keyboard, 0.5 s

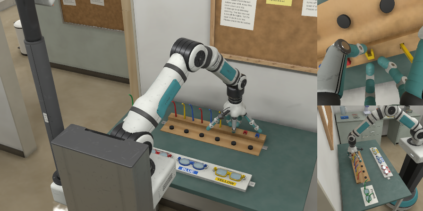R 287 1103 1472, 2 100 5, 16 -5 99, 31, tips 0 -23 146, 113 -37 129, 14 19 146, -14 19 146, -113 -37 129. Base. Camera 1146, -3 55 84, 100 5 0

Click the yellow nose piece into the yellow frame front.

> f5 x6 thumb 0 5 0 middle -2 -3 0 ring 2 -3 0
